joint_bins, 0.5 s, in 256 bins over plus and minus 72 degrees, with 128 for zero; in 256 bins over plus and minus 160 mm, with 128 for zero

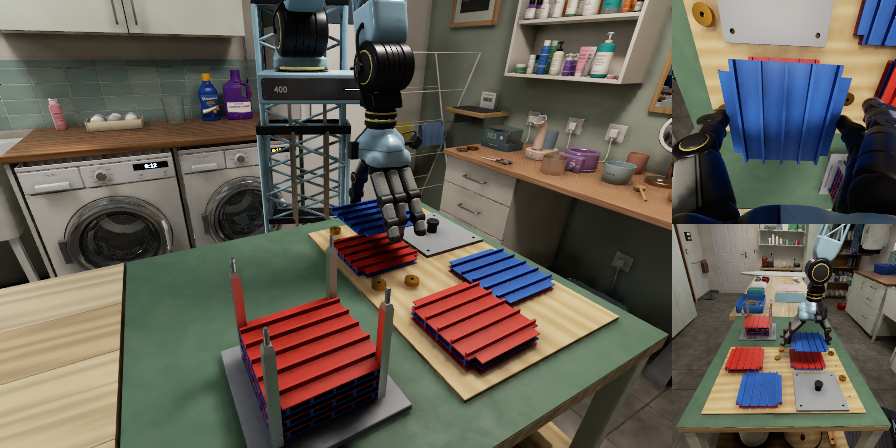R joints -15 39 3 126 -6 14 1, 546 152 111, 1 1 -100, 93 38 1, 144, tips 0 -86 176, 30 107 170, 0 82 178, -30 109 169. Torso joints 703. Base. Camera 1213 17 413, -89 7 -44, 7 100 1

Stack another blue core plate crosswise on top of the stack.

126 117 113 110 148 158 165 217 128 128 128 128 123 131 128 128 128 128 119 132 128 128 128 128
